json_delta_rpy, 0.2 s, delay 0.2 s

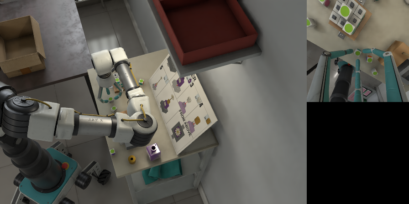R 413 -218 40, 0 0 -100, -62 -79 0, 36, tips 0 -24 200, 21 12 199, -21 12 200. Camera -162 -789 1389, 42 24 -87, 48 -87 -1

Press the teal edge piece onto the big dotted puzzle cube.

{"arm": {"position": {"x": -0.1, "y": 0.2, "z": -5.8}}}
